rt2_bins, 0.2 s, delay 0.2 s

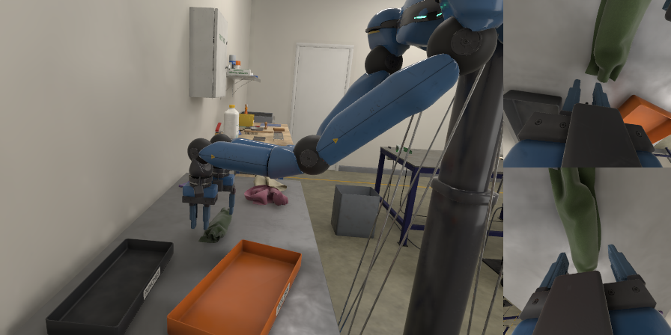R 591 -123 57, 0 1 -100, 100 -2 0, 77. L 626 18 62, 0 0 -100, -100 2 0, 26. Base. Camera 442 892 469, 4 -97 -24, -100 -6 5

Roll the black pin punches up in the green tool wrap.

0 128 129 119 128 128 128 47 128 128 128 128 128 128 183 128 128 128
